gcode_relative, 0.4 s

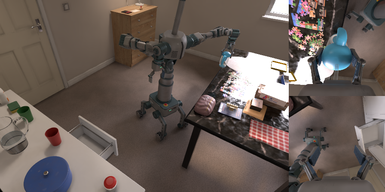R 410 -471 1072, 0 0 -100, 0 -100 0, 96. L 340 413 988, -1 0 -100, -87 -49 1, 73. Base. Camera 1162 -1101 1735, -63 44 -64, 56 83 3

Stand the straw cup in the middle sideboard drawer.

T1 G91 G1 X0.0 Y-0.5 Z-0.2 A0.1 B0.0 C0.0 S96.0
T2 G91 G1 X0.0 Y-0.4 Z0.2 A0.0 B0.0 C0.0 S68.6
M100 (base) 9.5 -120.3 -11.6
